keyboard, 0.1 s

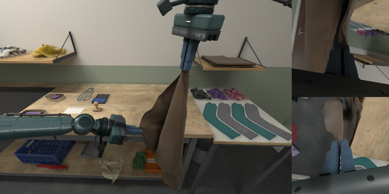R 115 101 338, -3 100 6, -46 -7 89, 4. L -27 374 342, 87 43 26, -29 0 96, 3. Base. Head 0 32. Camera 1209, 0 52 85, 100 0 0

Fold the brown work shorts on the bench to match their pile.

R> d5 f5 e1 z2 L> a6 r5 e2 j2 x3
